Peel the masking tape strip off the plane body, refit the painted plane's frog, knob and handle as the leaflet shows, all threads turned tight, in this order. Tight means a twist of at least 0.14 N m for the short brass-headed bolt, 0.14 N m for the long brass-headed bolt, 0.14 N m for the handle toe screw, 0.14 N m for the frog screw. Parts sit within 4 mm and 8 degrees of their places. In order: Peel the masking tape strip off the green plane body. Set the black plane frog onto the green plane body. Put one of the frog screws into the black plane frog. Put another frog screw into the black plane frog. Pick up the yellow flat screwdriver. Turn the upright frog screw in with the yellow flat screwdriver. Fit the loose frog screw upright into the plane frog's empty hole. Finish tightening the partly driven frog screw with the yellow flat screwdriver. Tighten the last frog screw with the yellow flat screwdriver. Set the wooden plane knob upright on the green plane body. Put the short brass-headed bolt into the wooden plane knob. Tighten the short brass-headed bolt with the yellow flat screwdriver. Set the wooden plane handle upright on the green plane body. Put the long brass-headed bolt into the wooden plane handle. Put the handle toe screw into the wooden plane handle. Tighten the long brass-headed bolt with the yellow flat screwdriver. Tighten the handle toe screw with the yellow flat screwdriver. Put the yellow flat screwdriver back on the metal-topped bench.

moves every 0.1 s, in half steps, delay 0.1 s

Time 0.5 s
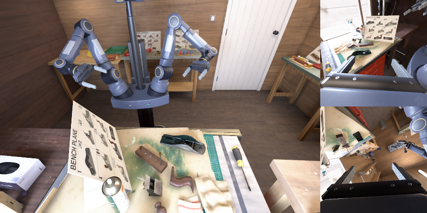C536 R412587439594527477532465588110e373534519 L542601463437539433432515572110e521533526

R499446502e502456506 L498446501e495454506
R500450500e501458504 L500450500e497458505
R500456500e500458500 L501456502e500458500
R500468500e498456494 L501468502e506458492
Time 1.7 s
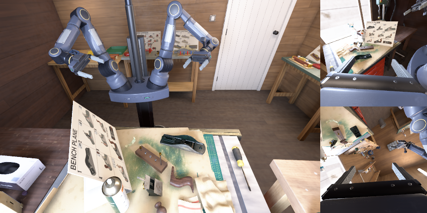C536 R412573439594527477532465588110e373519519 L542587463437539433432515572110e522517526

B504530488
B506541484
B507551480
B508558476
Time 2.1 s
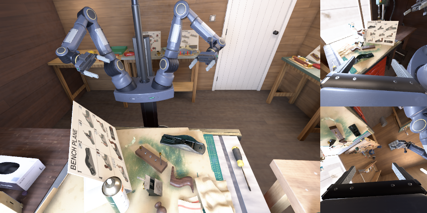C536 R422573439593526473535465587110e384519520 L553587458435539435435516574110e533517523

B509563474
B510566473
B510567473
B510567473
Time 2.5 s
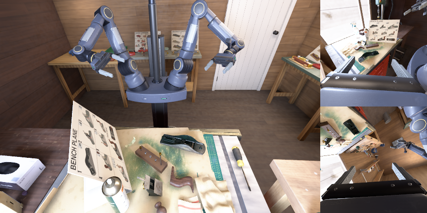C536 R442573439590526466542465584110e409519523 L574587448430539440441515579110e557517515

B509560476
B508555477
B506544482
B505533486
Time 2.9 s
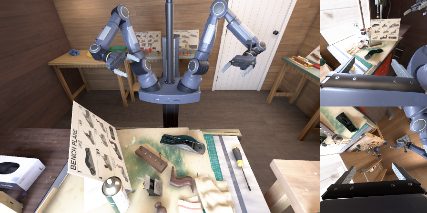C536 R462573437588527460548465581110e435519523 L594587437426538445447515583110e582517504

B503521491
B501510496
hold
hold
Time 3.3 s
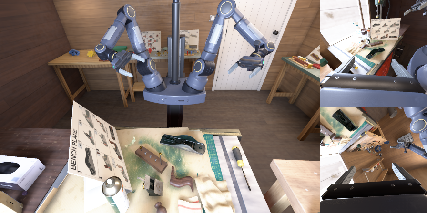C536 R467573436587527458549465580110e445519523 L599587434425539447448515584110e591517500

hold
hold
R517518474501498502460 L473514479503512495460
R532538447500496506460 L442530459507528488460
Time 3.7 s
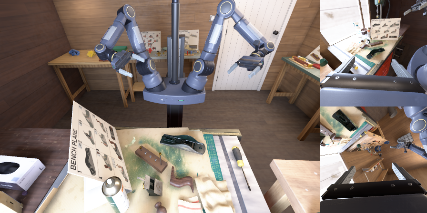C536 R467573436587527458549465580110e445519523 L599587433425539447449515584110e591517500

R544554424502494514460 L428540448510546478460
R549562419502492522500 L431540451512562469500
R552564416502488529500 L438538458509570466460
R552566416503486532460 L443534463504570465460
